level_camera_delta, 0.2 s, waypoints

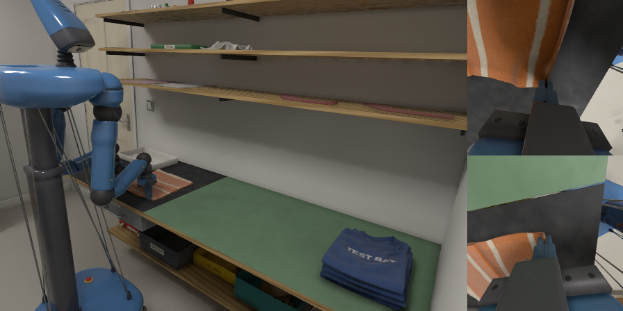R -436 732 1529, 6 100 8, -61 10 -79, 3. L -669 731 1710, 6 100 8, -61 10 -79, 3. Base. Camera 758, 1 30 96, 100 -4 0

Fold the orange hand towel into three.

R502485503504500497501 L502485503503500496502 B500500500
